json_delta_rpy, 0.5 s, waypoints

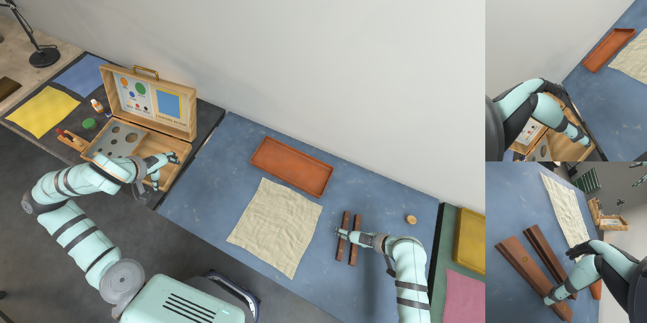R 581 -309 42, 29 6 -95, -18 98 1, 81, tips 13 -8 104, 18 87 105, 4 87 106. L 393 288 306, 0 0 -100, -100 0 0, 81, tips 13 10 103, 18 -89 104, 3 -90 105. Base. Camera 268 -47 910, 40 24 -89, 49 -87 -1

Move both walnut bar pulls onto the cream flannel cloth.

{"right": {"position": {"x": 5.6, "y": -3.6, "z": -20.8}, "rotation": {"roll": -0.8, "pitch": 3.0, "yaw": 0.0}, "thumb": {"thumb_x": 0.0, "thumb_y": -0.3, "thumb_z": -0.1}, "index": {"index_x": -0.2, "index_y": 0.0, "index_z": 0.9}, "middle": {"middle_x": 0.1, "middle_y": 0.3, "middle_z": 0.0}}, "left": {"position": {"x": -0.3, "y": 0.1, "z": 0.1}, "rotation": {"roll": 0.0, "pitch": -0.1, "yaw": 0.0}}, "base": {"forward": 0.1, "left": 0.0, "turn_left": 0.0}}
